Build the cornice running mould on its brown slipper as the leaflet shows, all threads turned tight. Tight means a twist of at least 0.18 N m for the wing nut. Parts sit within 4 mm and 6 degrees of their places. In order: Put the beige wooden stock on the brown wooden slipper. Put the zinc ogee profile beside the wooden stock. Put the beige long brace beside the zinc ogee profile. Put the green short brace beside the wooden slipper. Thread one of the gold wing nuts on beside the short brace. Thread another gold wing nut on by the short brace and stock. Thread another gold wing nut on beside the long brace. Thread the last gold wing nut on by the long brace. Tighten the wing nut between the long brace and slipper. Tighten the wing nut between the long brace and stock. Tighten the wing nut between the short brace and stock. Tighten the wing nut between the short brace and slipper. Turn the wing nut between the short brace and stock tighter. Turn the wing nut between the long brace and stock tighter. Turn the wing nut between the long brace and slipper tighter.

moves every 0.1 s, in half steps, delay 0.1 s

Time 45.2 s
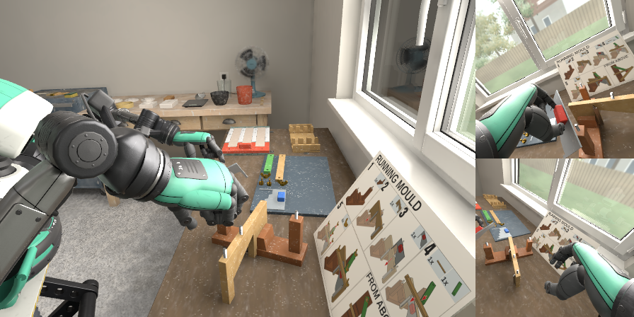C523 R488557343500593537593487534036t515521624i524572625m506572626r490541566l478539560e418571275 L481582435544587479410543491021t514479624i514430625m506455563r490457556l478459551e382560509

L493496468478468496500
L495498469478470496500
L495496467475470497500
L496498465475470497500
L497498463475472497500
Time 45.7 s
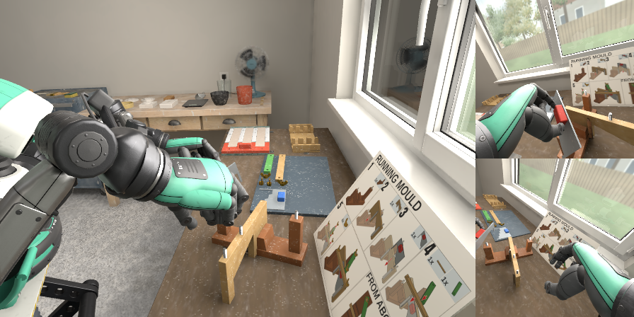C523 R488557343500593537593487534036t515521624i524572625m506572626r490541566l478539560e418571275 L480581426555580474420539454021t514479624i514430625m506455563r490457556l478459551e393560503

L500500462475472497500
L500500462472472498500
L501500461472472498500e545500455
L504502458472474498500e544502452
L505504456472474498500t503478495i504523493e543504450
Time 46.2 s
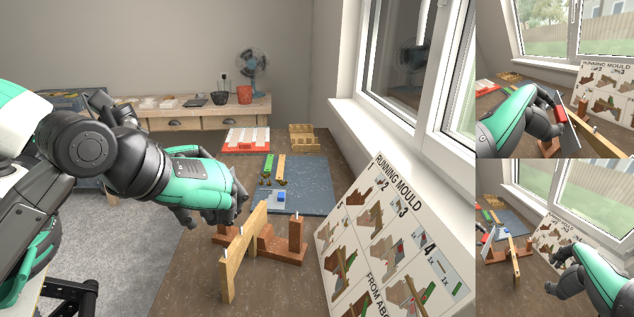C523 R488557343500593537593487534036t515521624i524572625m506572626r490541566l478539560e418571275 L480581417562572470434527430021t513479624i514430625m506455563r490457556l478459551e402561494

L506506454472474498500e543508445
L509506453470476499500e541514444
L514506451470478499500e539520445
L516508452471478500500e535518444
L518508456477482498500e527516451
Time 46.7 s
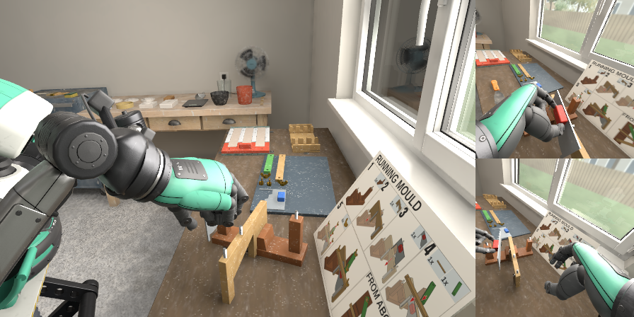C523 R488557343500593537593487534036t515521624i524572625m506572626r490541566l478539560e418572275 L484583404570563466452506412021t513479624i515430625m506455563r490457556l478459551e413564480

L517508464481488498500e520512456
L511506481489494499500
hold
L499498502
hold
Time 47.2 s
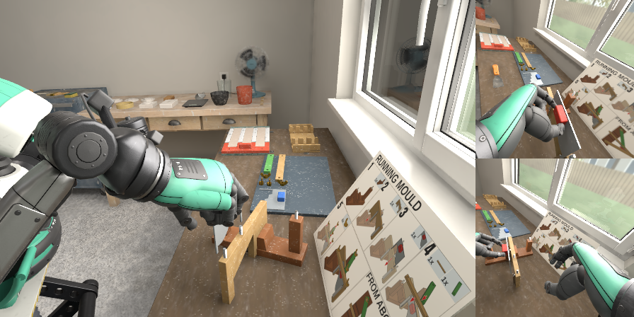C523 R488557343500593537593487534036t515521624i524572625m506572626r490541566l478539560e418571275 L487585398573559465459496409021t513479624i515430625m506455563r490457556l478459551e418566471

Lt504477494
L498498499
hold
L496498498
hold
L498498499
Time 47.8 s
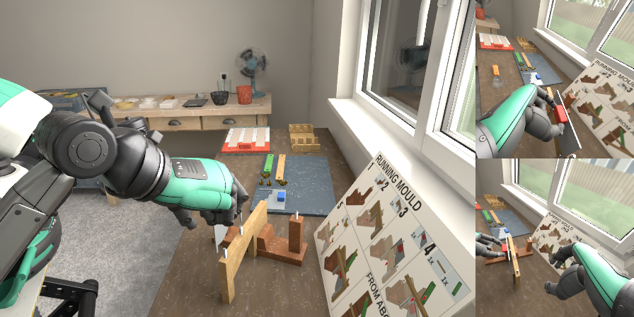C523 R488557343500593537593487534036t515521624i524572625m506572626r490541566l478539560e418571275 L487585398573559465459496409021t514479624i515430625m506455563r490457556l478459551e418566471

hold
hold
L506502501501498498500
L512504499504498497500
L515506496503498499500
L513506495502498501500
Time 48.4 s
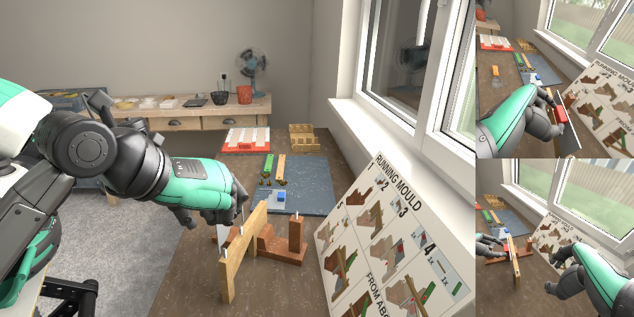C523 R488557343500593537593487534036t515521624i524572625m506572626r490541566l478539560e418571275 L488585398574559466460498408021t514479624i515430625m506455563r490457556l478459551e418567470

hold
L502500501502500501500
hold
hold
L498504499
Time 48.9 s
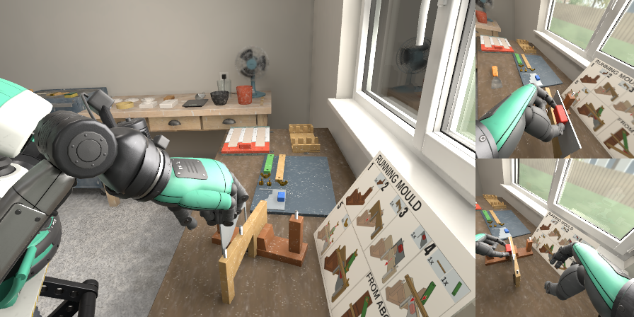C523 R488557343500593537593487534036t515521624i524572625m506572626r490541566l478539560e418571275 L490586397573560468461499408021t514479624i515430625m506455563r490457556l478459551e419567469

L497510501499500497500
L497514501t505477494
L499514502500500500500
L500516500
L500520500
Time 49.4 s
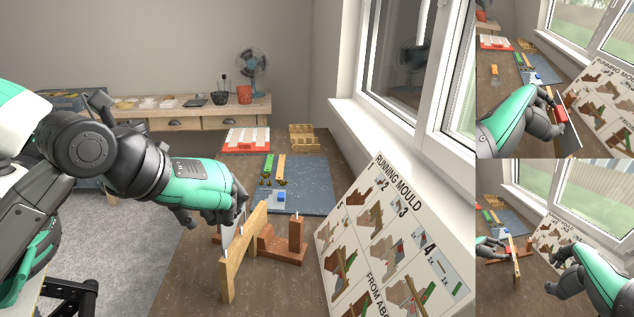C523 R488557343500593537593487534036t515521624i524572625m506572626r490541566l478539560e418571275 L490590397574559468461499408021t515479624i515430625m506455563r490457556l478459551e419569469

L500526500499500502500
L500534500501500503500e502506496
L500542500
L498548499
L498550499
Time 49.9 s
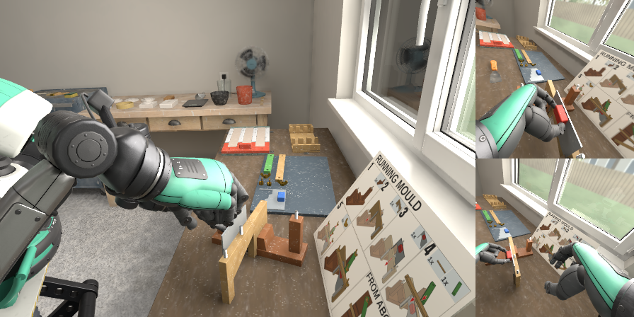C523 R488557343500593537593487534036t515521624i524572625m506572626r490541566l478539560e418571275 L490600397573560468460499408021t515479624i515430625m506455563r490457556l478459551e419573469

L498548499
L500536500
L497528501
L497514501t502478495
hold
